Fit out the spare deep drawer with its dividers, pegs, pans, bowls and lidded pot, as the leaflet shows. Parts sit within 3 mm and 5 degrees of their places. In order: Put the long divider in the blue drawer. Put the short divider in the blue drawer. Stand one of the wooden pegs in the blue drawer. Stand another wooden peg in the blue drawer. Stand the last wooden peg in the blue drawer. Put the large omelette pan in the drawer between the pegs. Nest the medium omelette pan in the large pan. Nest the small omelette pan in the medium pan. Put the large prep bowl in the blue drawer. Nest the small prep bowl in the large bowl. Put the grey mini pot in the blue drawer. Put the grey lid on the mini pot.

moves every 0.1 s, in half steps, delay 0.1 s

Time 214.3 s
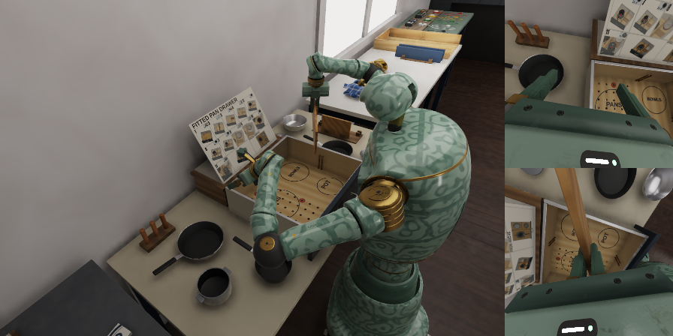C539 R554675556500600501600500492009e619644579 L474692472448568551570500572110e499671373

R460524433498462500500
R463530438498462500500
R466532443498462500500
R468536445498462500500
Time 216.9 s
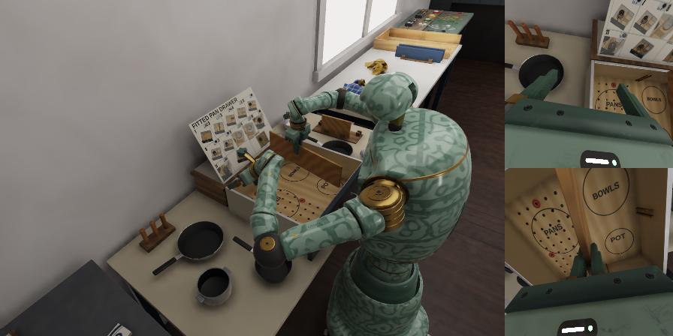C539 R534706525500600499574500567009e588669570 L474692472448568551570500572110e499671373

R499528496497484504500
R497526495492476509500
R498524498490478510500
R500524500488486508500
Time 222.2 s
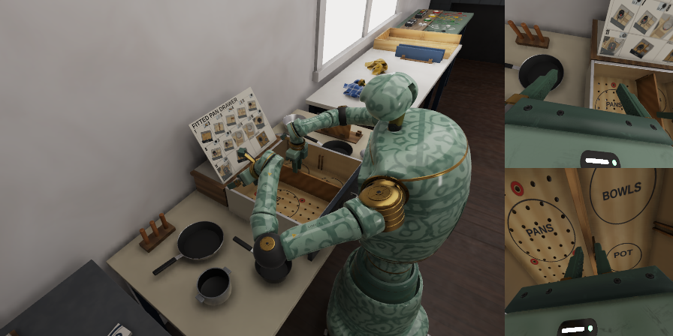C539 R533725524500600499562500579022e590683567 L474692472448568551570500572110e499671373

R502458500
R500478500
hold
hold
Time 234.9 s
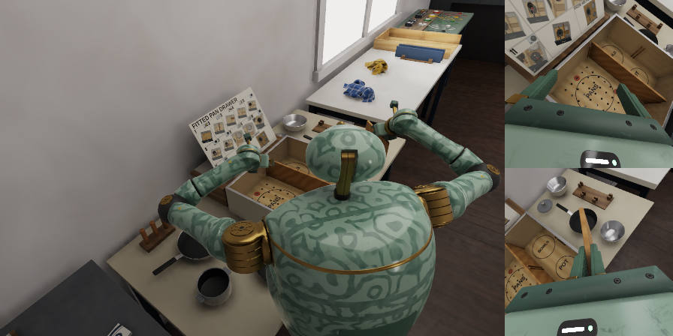C539 R611686525491568573599500512008e663674436 L491692493511568572599500486110e426671415

R410498524502536500500
R408496523502536500500
R408496521500536500500
R411498520500536500500
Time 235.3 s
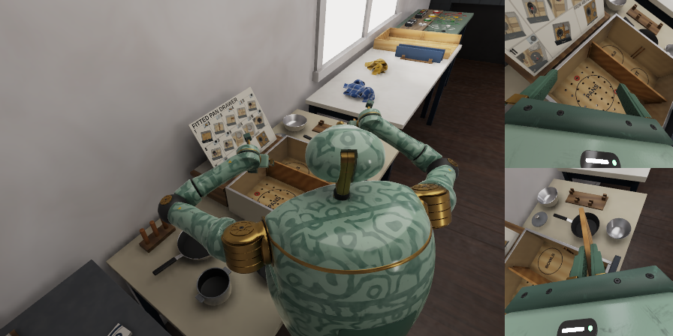C539 R592685531511568573599500485008e640679454 L491692493511568572599500486110e426671415

R409500520502536500500
R409504520502536500500
R409514518502536500500
R411526518500534500500
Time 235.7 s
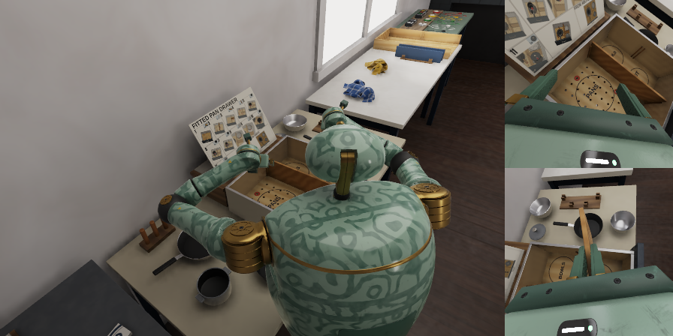C539 R572687535530567568591500459008e613679464 L491692493511568572599500486110e426671415

R413534518500534500500
R420536515502532500500
R441536509502522502500
R469532504500512502500
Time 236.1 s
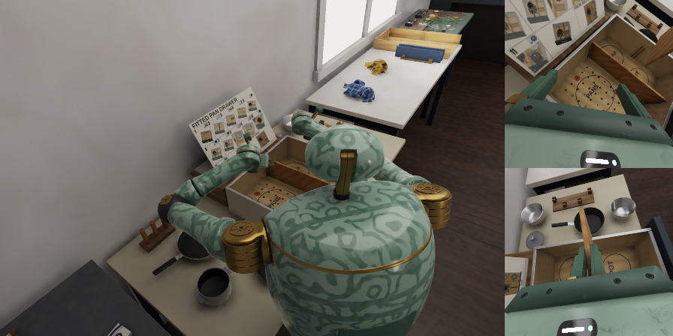C539 R557693539544567560581500441008e592676465 L490692493511568572599500486110e426671415

R489520502
hold
hold
hold
hold
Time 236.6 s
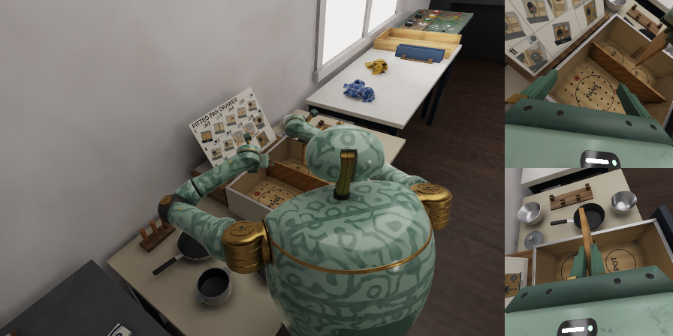C539 R554697539545567559579500439008e586675464 L491692493511568572599500485110e426671415

hold
R502500500
hold
R502500498
hold
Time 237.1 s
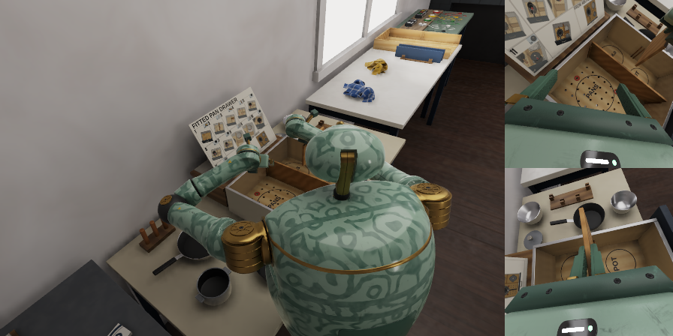C539 R554697540545567559579500439008e586675464 L490692493511568572599500485110e425671415

hold
R498506500
R496516499
R498522500498500498500
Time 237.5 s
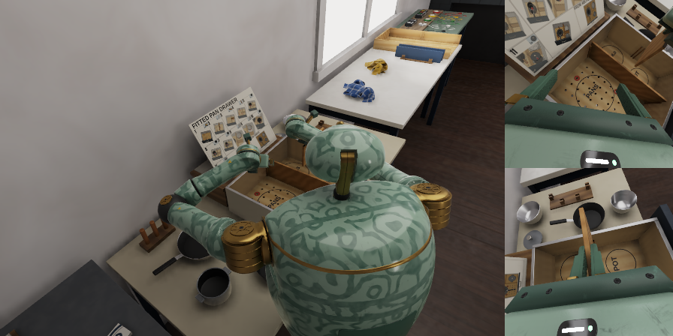C539 R554699540545567558579500438008e586675464 L490692493511568572599500485110e425671415

R498522502497500495500
R499518506494500491500
R500512510494500491500
R501514506495500493500
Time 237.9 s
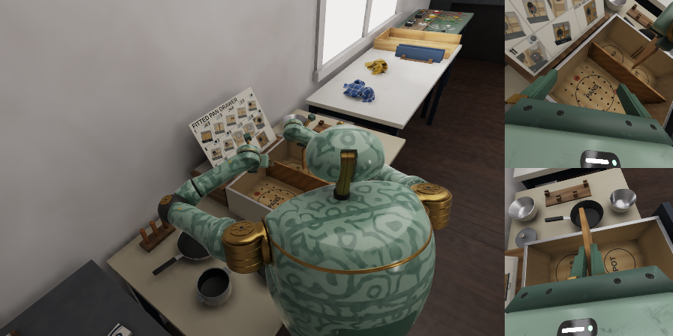C539 R554704541549567556578493438008e581674463 L490692493511568572599500486110e425671415

R500516500497500495500
R500518498
R498518498
R500514498
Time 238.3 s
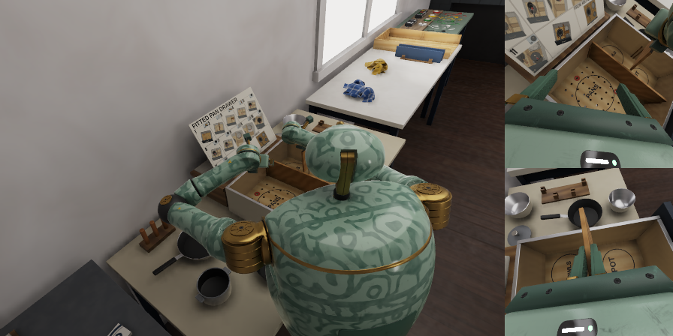C539 R554708541551567554578491439008e579674463 L491692493511568572599500485110e425671415

R498508498
R496506499
R493506503
R491506506
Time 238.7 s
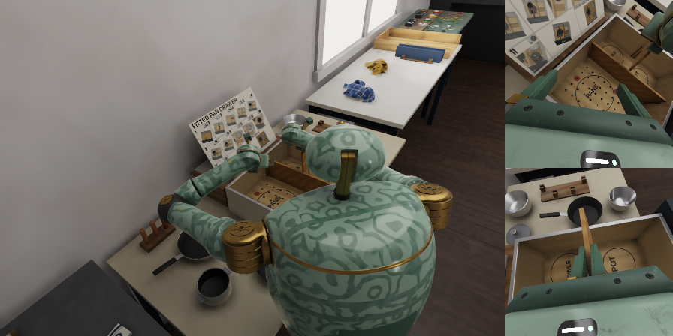C539 R553709542551567554578490439009e578674462 L491692493511568572599500485110e426671415

R489504504
R498506498505504505500
R508508489505506507500
R510510490
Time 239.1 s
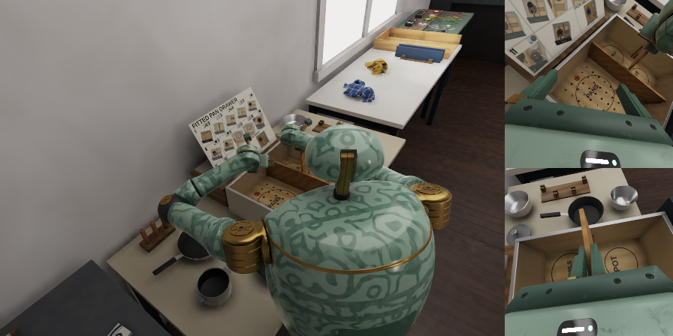C539 R553710542551567555578492438009e577674462 L490692493511568572599500485110e426671415

R503510494502502502500
R498506500500498500500
R496506501498494502500
R495506503497492504500
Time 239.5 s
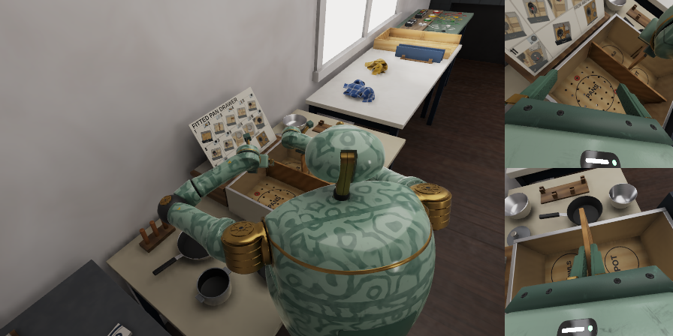C539 R553711541550566556578494438009e580677462 L490692493511568572599500486110e425671415

R498506502499494504500
R505506497503498505500
R507510493507502507500
R507508495505502507500
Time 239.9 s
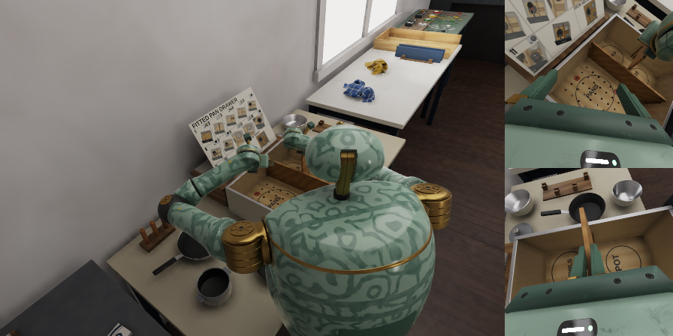C539 R554714541546567558579498439008e584679462 L490692493511568572599500485110e425671415

hold
hold
hold
hold
R502518498
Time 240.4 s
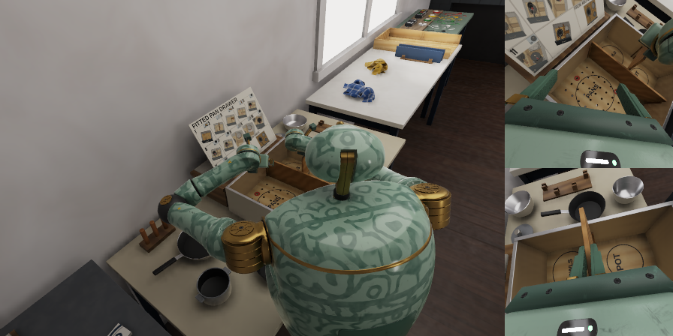C539 R554714541546567558579499439008e585680462 L490692493511568572599500485110e425671415

R502540498502500502500
R502554498
R502554498
R500552498
